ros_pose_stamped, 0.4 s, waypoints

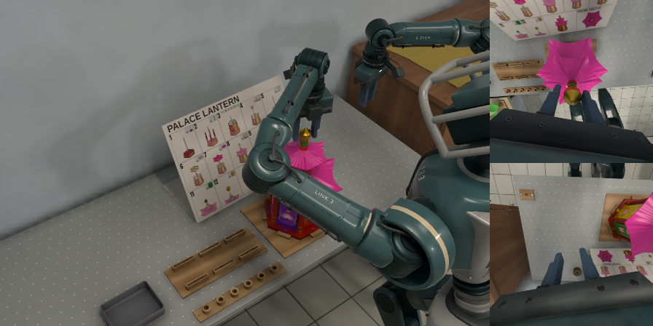R 441 -199 276, 0 0 -100, -11 99 0, 32. L 438 72 304, 0 0 -100, -45 -89 0, 40. Base. Camera -202 918 1175, 52 -52 -68, -69 -72 2
right_pose: {position: {x: 0.4413, y: -0.1995, z: 0.2759}, orientation: {x: 0.055, y: -0.998, z: 0.002, w: 0.001}}
right_gripper: {position: 0.0317}
left_pose: {position: {x: 0.4379, y: 0.0721, z: 0.3042}, orientation: {x: -0.972, y: 0.234, z: 0.002, w: 0.002}}
left_gripper: {position: 0.0400}
base: {forward: 0.0000, left: 0.0000, turn_left: 0.000}

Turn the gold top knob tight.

right_pose: {position: {x: 0.4412, y: -0.1993, z: 0.2755}, orientation: {x: 0.055, y: -0.998, z: 0.002, w: 0.000}}
left_pose: {position: {x: 0.4350, y: 0.0793, z: 0.3545}, orientation: {x: -0.972, y: 0.234, z: 0.001, w: 0.002}}
